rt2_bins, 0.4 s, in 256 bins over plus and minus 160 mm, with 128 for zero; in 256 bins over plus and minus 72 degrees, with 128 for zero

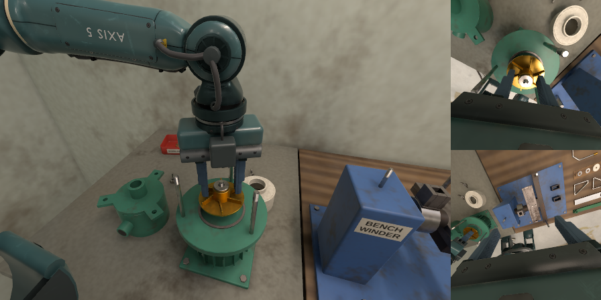R 422 -201 382, 0 0 -100, 0 -100 0, 110. L 332 124 179, 1 -1 -100, 46 -89 1, 44. Base. Head 21 34. Camera 112 32 418, 77 30 -57, 36 -93 0

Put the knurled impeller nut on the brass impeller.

0 128 128 128 128 128 128 0 127 128 143 128 128 129 148 128 128 128 128 128
